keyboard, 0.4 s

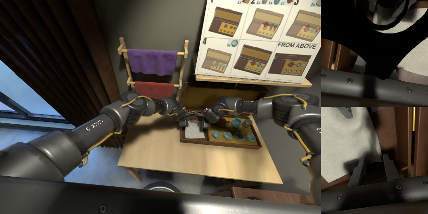R 287 726 434, 2 95 31, 9 -31 94, 36. L 190 726 445, 45 86 23, -10 31 -95, 29. Base. Head 5 52. Camera 758, 0 78 62, 100 0 0

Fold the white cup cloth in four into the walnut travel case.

R> r5 w1 L> r4 z7
